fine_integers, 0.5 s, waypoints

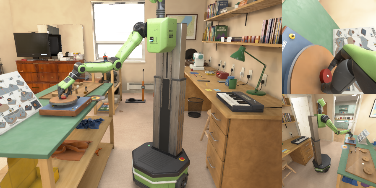R 686 -328 103, 6 -41 -91, 98 18 -1, 21, tips 15 21 124, 15 72 125, 7 44 67, -10 41 59. Base. Camera 1317 874 475, -74 -62 -27, -64 77 0
68575,-32768,10274,17878,21507,-3964,2127,1473,2147,12435,1468,7196,12522,675,4352,6655,-994,4128,5915,0,0,0

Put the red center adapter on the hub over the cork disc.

68576,-32783,10257,17879,21511,-3968,3026,1474,1691,12436,1467,7842,12524,675,4349,7230,-993,4017,6442,-3,0,0
